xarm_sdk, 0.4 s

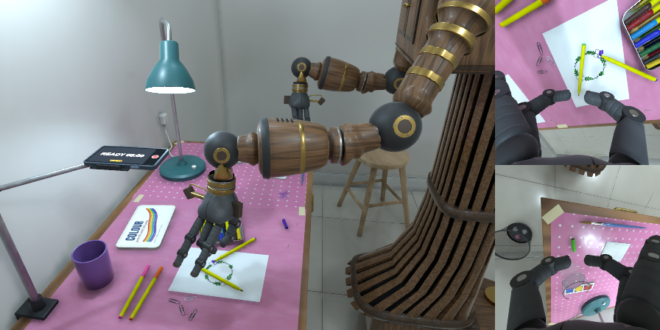R 450 -166 88, 3 29 -96, -23 93 28, 18, tips 0 -18 129, 23 101 131, 0 17 130, -23 103 129. L 580 513 88, 8 16 -98, -41 -90 -18, 18, tips 0 19 129, 23 -103 129, 0 -17 131, -23 -101 131. Camera 386 1080 625, 18 -86 -48, -98 -19 -4
right.set_servo_cartesian([449.8, -165.6, 88.3, 163.8, 5.2, -167.5])
right.set_gripper_position(119)
right.move_thumb(0.0, -18.4, 129.2)
right.move_index(23.0, 100.8, 130.8)
right.move_middle(0.0, 16.9, 130.4)
right.move_ring(-23.0, 102.6, 128.9)
left.set_servo_cartesian([580.3, 513.4, 87.8, -169.6, -0.1, -24.5])
left.set_gripper_position(121)
left.move_thumb(0.0, 18.7, 128.5)
left.move_index(23.0, -102.6, 129.1)
left.move_middle(0.0, -16.9, 130.6)
left.move_ring(-23.0, -100.6, 131.0)

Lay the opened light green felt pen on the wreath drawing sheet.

finish()
